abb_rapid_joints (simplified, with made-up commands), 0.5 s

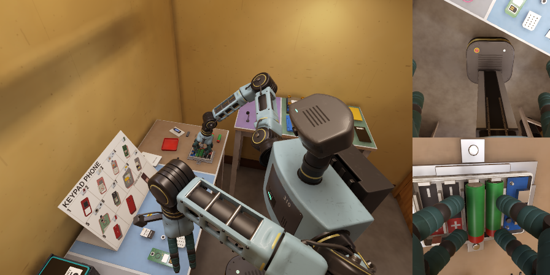R joints 42 121 -81 116 -87 39 -156, 269 -559 44, 19 -9 -98, 88 -42 21, 27, tips 19 -22 131, 19 21 132, -19 21 131, -19 -22 132. L joints 148 19 -123 83 -36 92 -42, 440 85 394, 0 0 -100, 0 -100 0, 112, tips 19 66 131, 19 -66 131, -19 -66 131, -19 66 131. Torso joints 734. Base. Camera 432 364 965, -15 -73 -66, -98 20 0
T_ROB_R: MoveAbsJ [41.7,121.4,-80.7,116.2,-87.5,38.9,-156.1], v10, fine, tool0;
T_ROB_R: g_MoveTo 27.3;
T_ROB_R: Set_thumb [18.7,-22.5,131.4];
T_ROB_R: Set_index [18.6,21.1,131.6];
T_ROB_R: Set_middle [-18.6,20.6,131.5];
T_ROB_R: Set_ring [-18.6,-22.2,131.5];
T_ROB_L: MoveAbsJ [148.4,18.7,-123.4,82.8,-36.1,92.2,-41.7], v10, fine, tool0;
T_ROB_L: g_MoveTo 111.7;
T_ROB_L: Set_thumb [18.6,66.1,131.0];
T_ROB_L: Set_index [18.6,-66.1,131.0];
T_ROB_L: Set_middle [-18.6,-66.1,131.0];
T_ROB_L: Set_ring [-18.6,66.1,131.0];
Set_torso [733.8];
Set_base [0.0,0.0,0.0];

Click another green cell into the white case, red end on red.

T_ROB_R: MoveAbsJ [42.5,117.2,-78.2,111.2,-86.5,42.2,-157.0], v60, fine, tool0;
T_ROB_R: g_MoveTo 42.7;
T_ROB_R: Set_thumb [18.7,-29.9,131.3];
T_ROB_R: Set_index [18.6,29.9,131.2];
T_ROB_R: Set_middle [-18.6,29.8,131.3];
T_ROB_R: Set_ring [-18.6,-28.8,131.4];
T_ROB_L: MoveAbsJ [148.4,18.6,-123.3,82.6,-36.0,92.4,-41.7], v10, fine, tool0;
Set_torso [732.6];
